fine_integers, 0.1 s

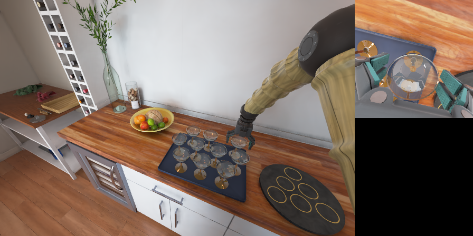R 831 -45 104, 0 1 -100, -2 -100 -1, 112. Base. Camera 131 37 695, 75 35 -56, 42 -91 0
83059,-4476,10416,-31359,277,-18,11194,0,0,0

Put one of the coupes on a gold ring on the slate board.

83054,-4467,10471,-31358,272,-35,8491,4,0,1
